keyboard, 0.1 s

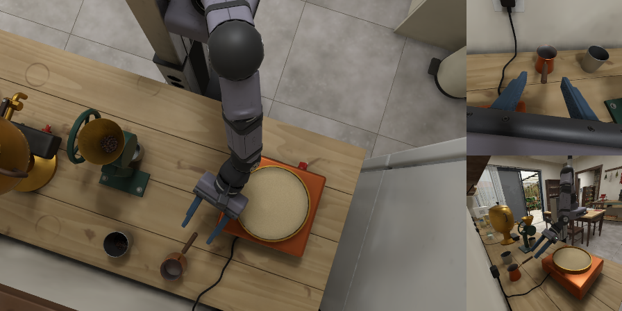R -95 981 -113, -45 58 -68, -83 1 56, 69. Camera 1104, 0 100 9, 100 0 0

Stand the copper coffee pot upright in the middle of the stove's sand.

> a3 f4 s4 x4
